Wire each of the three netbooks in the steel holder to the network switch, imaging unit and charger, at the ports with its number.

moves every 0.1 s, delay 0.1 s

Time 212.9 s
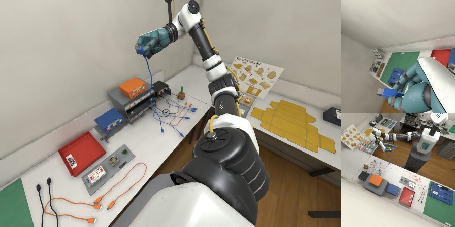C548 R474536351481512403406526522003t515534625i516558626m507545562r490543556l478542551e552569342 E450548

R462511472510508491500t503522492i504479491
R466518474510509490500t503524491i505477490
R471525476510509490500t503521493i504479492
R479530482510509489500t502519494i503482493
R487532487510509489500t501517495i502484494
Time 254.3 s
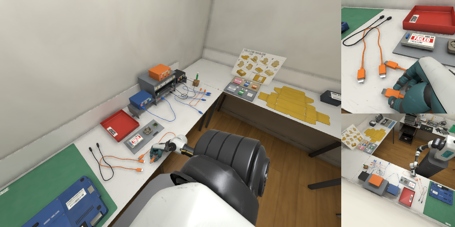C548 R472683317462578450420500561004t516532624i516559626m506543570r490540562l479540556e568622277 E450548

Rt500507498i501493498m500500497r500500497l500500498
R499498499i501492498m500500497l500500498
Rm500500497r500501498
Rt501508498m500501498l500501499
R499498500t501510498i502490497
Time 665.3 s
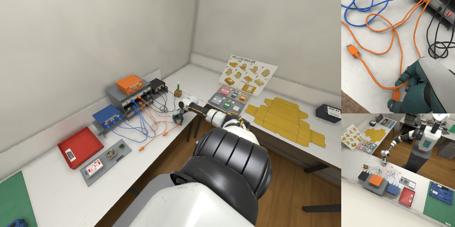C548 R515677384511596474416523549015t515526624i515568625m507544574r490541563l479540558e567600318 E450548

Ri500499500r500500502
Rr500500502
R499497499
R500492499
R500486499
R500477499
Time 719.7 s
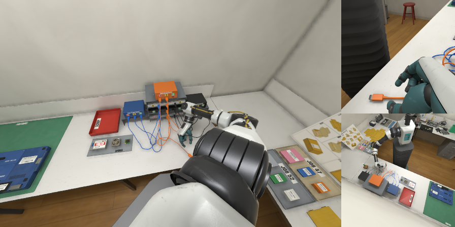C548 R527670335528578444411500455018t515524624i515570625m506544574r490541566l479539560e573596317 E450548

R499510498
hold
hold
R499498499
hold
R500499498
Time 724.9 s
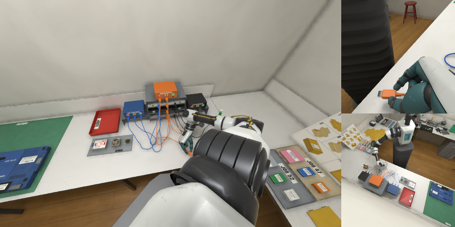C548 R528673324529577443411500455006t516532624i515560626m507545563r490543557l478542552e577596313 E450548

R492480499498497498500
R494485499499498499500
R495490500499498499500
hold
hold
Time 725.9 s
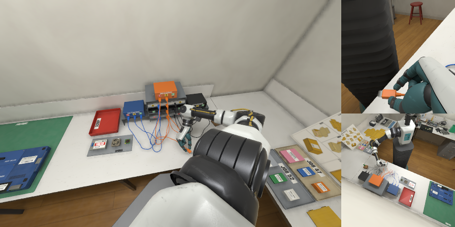C548 R525664324534575443413501451006t516532624i515560626m507545563r490543557l478541551e577592317 E450548

B513517458
B517522444
B521527434
B522528429
B522528429
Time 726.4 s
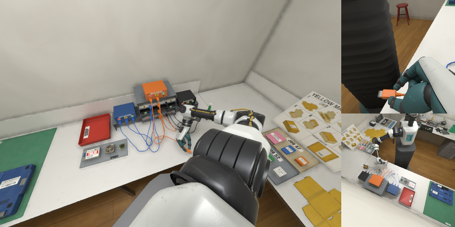C548 R524664324534575443413501451006t516532624i515560626m507545563r490543557l478541551e576592319 E450548

B520525435
B516521446
B512516460
B507509477
hold
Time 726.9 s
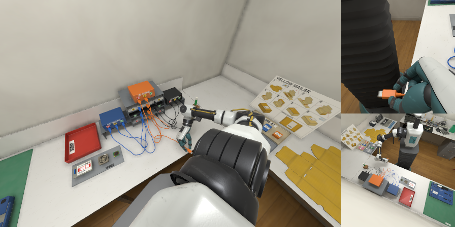C548 R526664325534575443413501451006t516532624i515560626m507545563r490543557l478541551e578592318 E450548

hold
hold
hold
R498498498
hold
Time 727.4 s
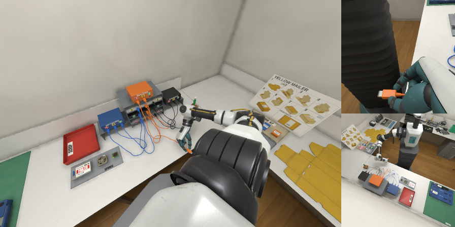C548 R525665324534575442413501451006t516532624i515560626m507545563r490543557l478541551e576592316 E450548

hold
hold
hold
R494501507501501500500
R488504516502502501500
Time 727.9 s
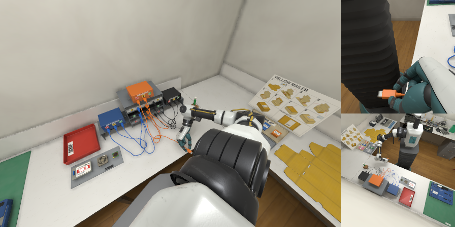C548 R525665325534575443413501451006t516532624i515560626m507545563r490543557l478541551e577592316 E450548

R483510525502502502500
R481516529503502502500
R481522527503502502500t501510497i502490497m500500499r500500499
R484526523503502501500t501512496i502488496
R489525515502501501500t501513496i503486495
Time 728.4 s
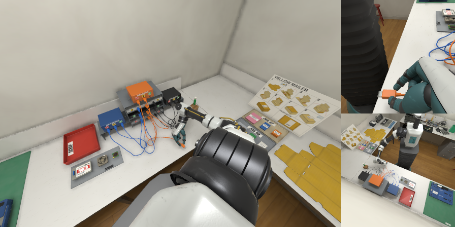C548 R517673337529578444411500455005t516532624i516560626m507545563r490543556l478541551e564606315 E450548

R493522509t501515495i503484494
R497516503t501517494i502483493
R499511500t501515495i501485495
R500505499t501513496i502487496
R500502499t500508498i501493498
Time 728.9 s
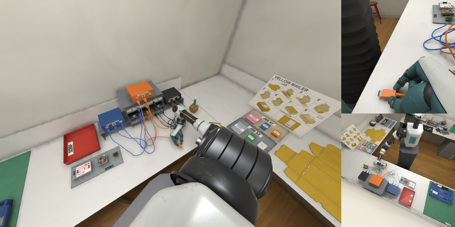C548 R515683341528579445411500455005t516532624i516560626m507545563r490543556l478541551e551614315 E450548

Rt500503499i500497499
R499499499t500499500i500501500
Rt500497500i500502500
Rt500495500i499504500
Rt500493500i499508499m500499505r500498503l500500503
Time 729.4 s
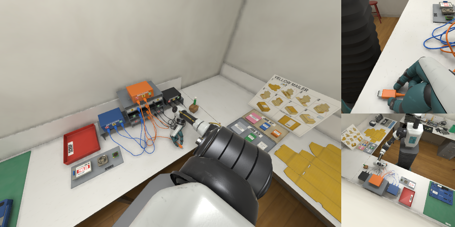C548 R515683341528579445411500455009t516530624i516561626m507545563r490543556l478541551e550614315 E450548

Rt499496500i499509499m500499504r500497504l500499503
Rt500499500i500508499m500499507r500499505l501498506
R500499499500501500500t500501500i500502500m500500504r500499503l501499503
R500500500498502502500i500498500m500499505r500500502l500500503
R501501500496503504500t499501500m500499504r500500502l500500502
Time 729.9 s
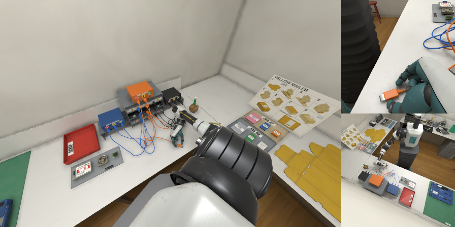C548 R515683341527579445410500456017t516525624i515571625m507544570r490540562l478540556e550614315 E450548

R500501500496502504500t499503500i500499500m499500504r500500504l501499503
R500501498t499510498i501493499m499501501r500500502l501499501
Rt499516496i502487497m500500497r500500498l501500498
Rt499517495i502484496
Rt497492501i499505501m500500502r500500502l500500501
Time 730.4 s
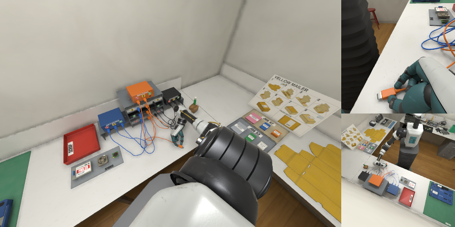C548 R515684341523578441410495458000t517536622i516560623m506543571r490540562l479539557e548614316 E450548

Rt497487502i499509502m500500502r500500502l500500502
Rt496485503i498510502m500500502r500500502
Rt496486503i499504501m500501501r500500502l500500501
Rt495488502i500499500
Rt495489502
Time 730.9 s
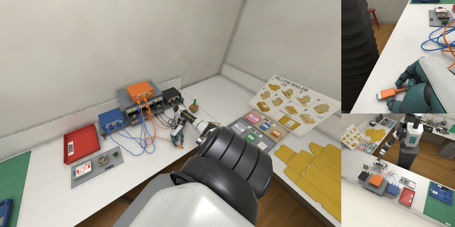C548 R514683341523577441409494458014t518528624i515570626m506543574r490540566l479539559e549614316 E450548

R500499499t494490501
R499498497t493490501
R497498494t493491500
R496499489
R493500483t495496500
R490501477t496499500
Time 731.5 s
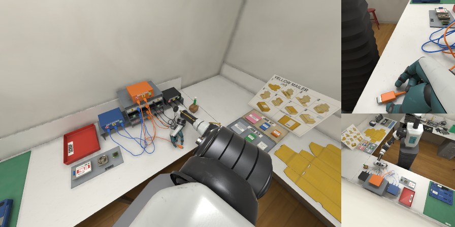C548 R513683340523578441410495458022t514519625i515568625m506544574r490540566l478539559e550614315 E450548

R486501474t497503500
R485501475t497507500
R487501480t498509499
R489501485t498510499
R493501491t498510498
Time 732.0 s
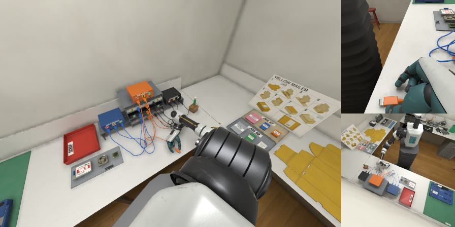C548 R507683330524578442410496457023t514518626i515568625m506544574r490540566l478539559e555616309 E450548

Rt498509499
Rt498507499
hold
hold
hold
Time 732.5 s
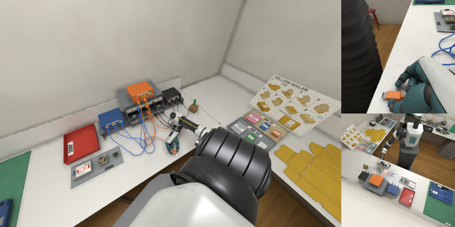C548 R506683328523578441410495458013t515528624i515568625m506544574r490540566l478539559e555617308 E450548

R500498500t498501499
R500497501t498500499
R498498504501501499500
R495499506501502498500t501497501
R495500505t502497501
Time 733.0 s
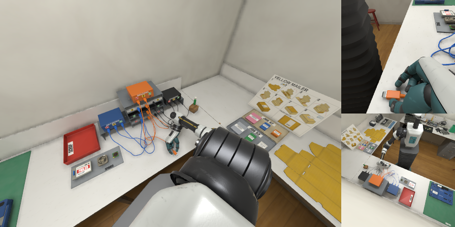C548 R506683328523578441409495458012t513529623i515568625m506544574r490540566l478539559e555616308 E450548

R497501502500501500500
R499502500
R500503499
Rt499499500
hold
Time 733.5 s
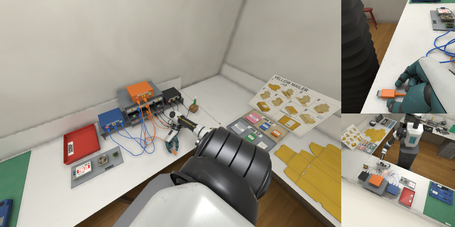C548 R505683330523578441409496460014t517527624i515568625m506544574r490540566l478539559e553617309 E450548

Rt497498501
hold
Rt496497501
R500500496
R500499495t495497500
R501500496t495497500
R501502497
hold
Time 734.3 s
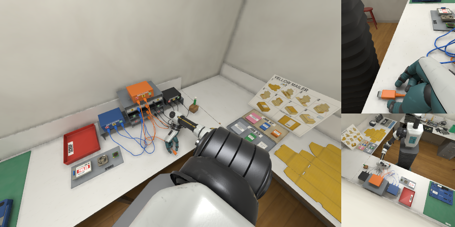C548 R505683330523578441409496460015t515526624i515568625m506544574r490540566l478539559e554617309 E450548

Rt498503500i500495500
Rt499504500
Rt500504500i500495500
Rt499504500i500494500
Rt499504500i501495500
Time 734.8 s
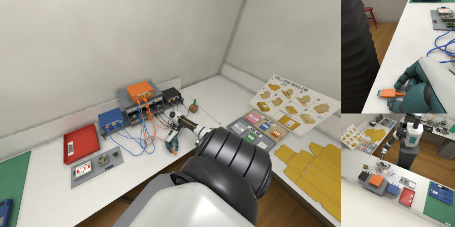C548 R505683330523578441409497460009t517529624i515563626m506544574r490540566l478539559e553617309 E450548

Rt498504500i501494500
Rt498504499i501494499
Rt499514495i502485494m500500498r500500498l500500498
Rt500524491i504477489m500500497r500500497l501500497
Rt501527489i505476488m500500497r500500497
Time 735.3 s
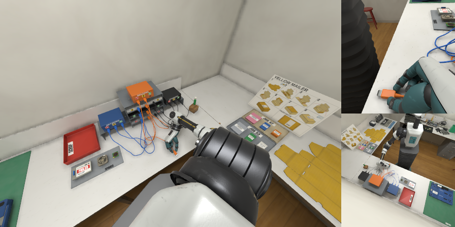C548 R505683330523578441409496460005t517531624i516557625m506544572r490540564l479539558e553617309 E450548

Rt501527489m500500497r500500497l501501497
Rm500500497r500500497
Rt500526490m500500497r500500497l500500498
Ri505476489m500500497r500500497l500500498
hold
Rm500500497r500501497l500501498
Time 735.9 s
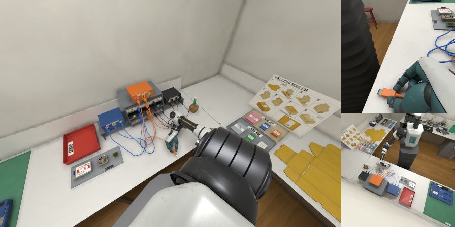C548 R505684330523578441409496460004t518532624i516558625m507544567r490540560l479540554e553617309 E450548

R499496498
R499492498t500525490m500500497l500501498
R500487499t500522492i504479491m500500497r500501499
R500484500500501499500t499514496i502487496m500501498l500501499
R498486499502504497500t500511497i502490497r499501499
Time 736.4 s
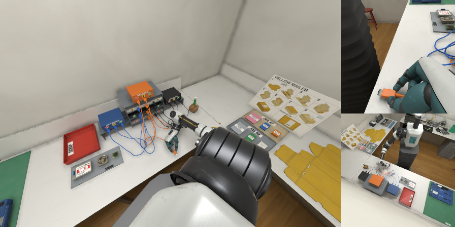C548 R505680329523578441408496460005t517532624i516558625m507545563r490542557l478541551e557615309 E450548

R496492499504507495500t500511497r499501499
R494495499505510493500
R493495499505512492500r500501499
R493495498505513491500
R494495497506513492500
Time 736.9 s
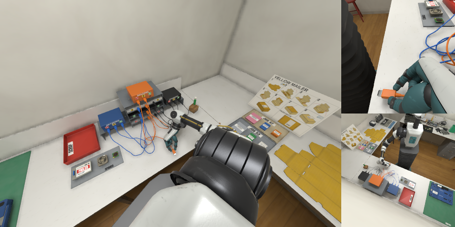C548 R503677329522579443404509475006t516531624i516559626m507545563r490543556l478542551e563612309 E450548

R494494497506514492500
R494494497505515493500
R494494497505515494500
R495494497505515494500
R495494498505515494500
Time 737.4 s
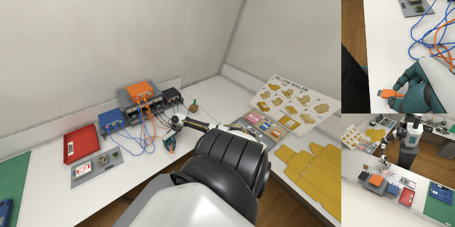C548 R500675328519582446403523501006t516531624i516559626m507545563r490543556l478542551e571607307 E450548

R494494499505515495500
R494493500505515496500
R495492500505516496500t502511497
R495492501505516497500
R494491502504516497500
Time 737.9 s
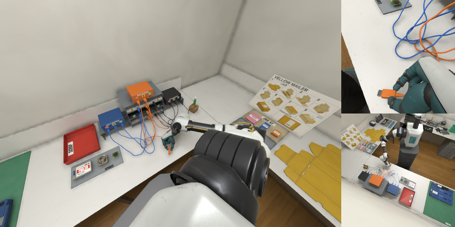C548 R497672328511585449409529529006t517531624i516559626m507545563r490543556l478542551e578601306 E450548

R494491503504516498500
R494490504505516498500
R494490504505516499500
R493489505505516500500
R493489505504516500500
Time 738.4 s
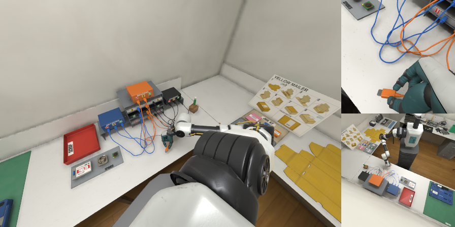C548 R494667331500589454422528556006t517531624i516559626m507545563r490543556l478542551e583596305 E450548

R493488506504516501500
R494488507505516501500
R494488508505516501500
R495488508505516502500
R495488509505516502500
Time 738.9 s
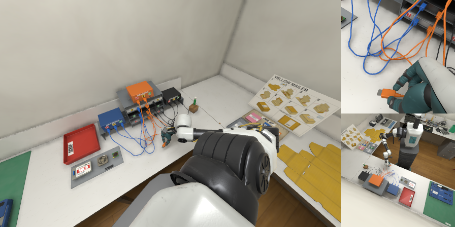C548 R491662335486592464441522578006t517531624i516559626m507545563r490543556l478542551e585595302 E450548

R495488509505516502500
R494487510505516503500
R495486511505516503500
R496486512504516503500
R496486512505516504500
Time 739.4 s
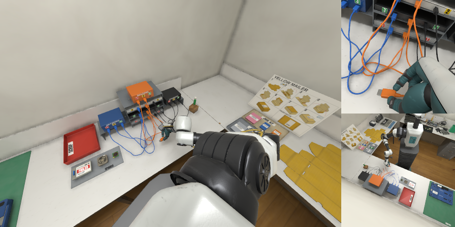C548 R489656341473594478464512593006t517531624i516559626m507545563r490543556l478542551e585599297 E450548

R496486513505515504500
R496485513505515504500
R496484514505515504500
R496484514505516505500
R496484515505516505500
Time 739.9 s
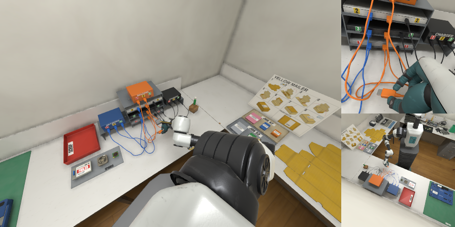C548 R488648349462592495490502599006t518531624i516559626m507545563r490543556l478542551e582606292 E450548

R496484515505515505500
R496484516504515505500
R496483516504515505500
R495483517504515505500
R494483517504515505500
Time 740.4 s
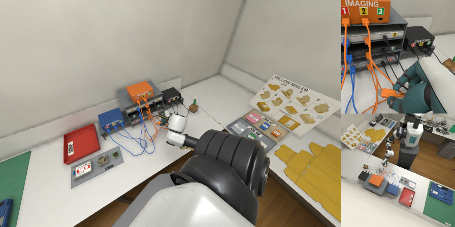C548 R486640358454588513517495598006t518531624i516559626m507545563r490543556l478542551e574615288 E450548

R493483518504516506500
R492483518503516506500
R492483518503516506500
R491484519503515505500
R490485520502515505500
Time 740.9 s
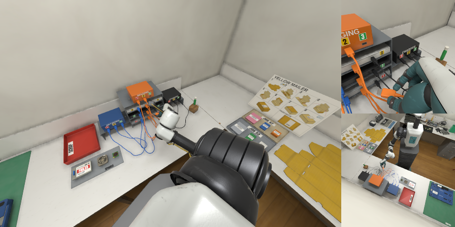C548 R484631368451582531544493589006t518531624i516559626m507545563r490543556l478542551e557625287 E450548

R488485521501516505500
R488486521501516505500
R487488521500516505500
R486489521500516504500
R486491521499517503500
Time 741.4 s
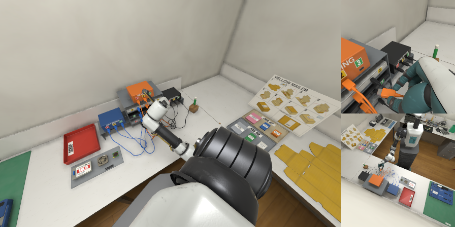C548 R478625380455577545568497574006t518531624i516559626m507545563r490543556l478542551e535631291 E450548

R487494519499516502500
R492496511499510501500
R497498503
R500498499
hold
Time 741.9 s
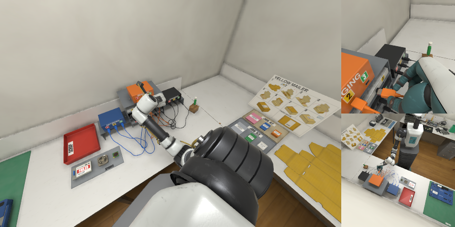C548 R475623386462577551580500560006t518532624i516559626m507545563r490543556l478542551e518629296 E450548

hold
hold
R499498498
hold
hold
hold
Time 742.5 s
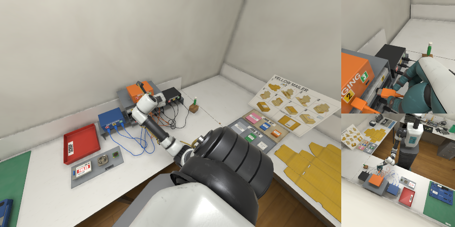C548 R474623386461577551580500561006t518532624i516559626m507545563r490543556l478542551e518629296 E450548

R496500506499507499500
R493501513498513499500
R491502515498514499500
R493503511499511499500
R496502507499507499500
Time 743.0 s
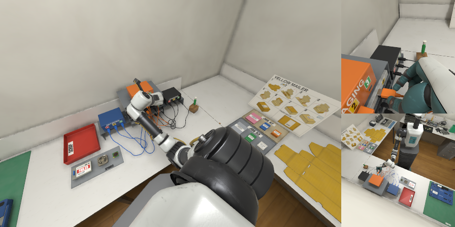C548 R472624391470578554588500548006t518532624i516559626m507545563r490543556l478542551e510627299 E450548

R498500503500505499500
R500499501
hold
hold
hold
R499497501498501499500
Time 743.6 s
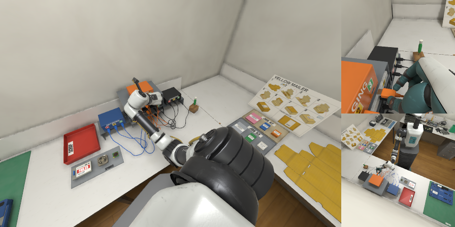C548 R472625393475579556591499542006t518532624i516559626m507545563r490543556l478542551e506625300 E450548

R498496503497502498500
R497497503
R498498502499501499500
R498499501
R499498501t501510497i501490496
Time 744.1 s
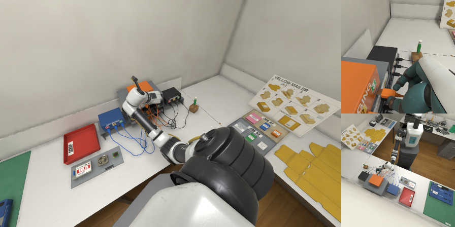C548 R471625395478581554592499540006t518532624i516559626m507545563r490543556l478542551e503623303 E450548

R498498501
R498497502i501490497
R498498502500501500500
R498498501500502500500
Rt501512497i502488496
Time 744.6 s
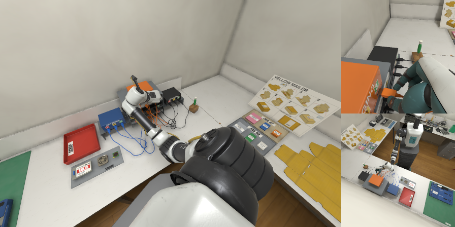C548 R470625396478581554592499539005t518532624i516559626m507545563r490543556l478542551e502622304 E450548

R498499501t501514496i502485495
Rt501516495i503483494
R499499501t502518494i504481492
Rt502520493i504479491
Rt502521492i503478490
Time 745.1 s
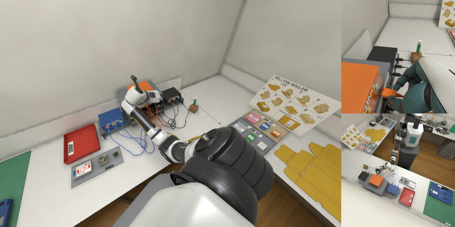C548 R470625396479581554592499538005t518532624i517558626m507545563r490543556l478542551e501622304 E450548

R499499500t503525490i503476488
R500499498501499500500i500475488
R501499496501497500500t505526490i500475488
R502499494500495500500t505519494i502484494
R503498495500496500500t503512496i501491497
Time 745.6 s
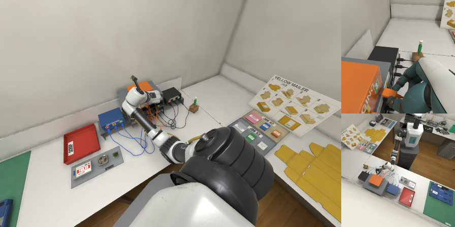C548 R471625395476581554591499542005t519532624i516557625m507545563r490543556l478542551e504623302 E450548

Rt500512496
Ri502489496
hold
hold
hold
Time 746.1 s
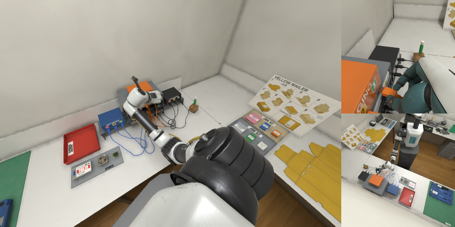C548 R471625395476581553590499543005t520532624i516559625m507545563r490543556l478542551e504624302 E450548

R500498499501494499500t498510497i501489496
R501499499503489497500t498508498i501491497
R502499499504486497500t498507498i501492497
R501499499504487497500t498506499i501493498
R500498500503492498500m500499501r500500501l500500501
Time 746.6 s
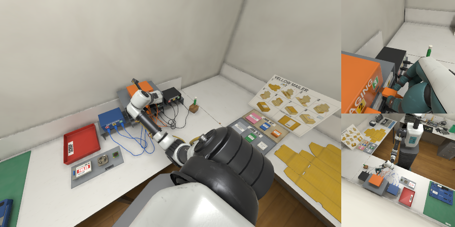C548 R471625395470580552583494556006t519532624i516559625m507545563r490543556l478542551e509625301 E450548

R499498501501497499500t499506498i501494498
Rt500506498m500499502r500500502l501499501
Rl501499501
Rt500505499i501495499m500500502r500499501l501499501
Rr500499501
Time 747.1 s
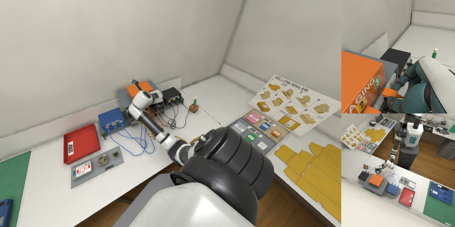C548 R471625396469580552580492560005t518531624i516559625m507544565r490543558l478541552e512626301 E450548

Ri501494499l500500501
R500498498501503503500t500506499i501492498
R500498498502505505500t500507498m500500499r500501499
R500498498502504504500l500500499
R500498499501502502500t500508498
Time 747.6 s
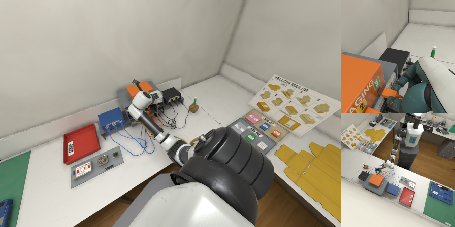C548 R471625395468577555583495556005t518531624i516559626m507544565r490542558l478541553e511626300 E450548

R499498501
hold
R498498501500502500500
R497498501500503500500
hold
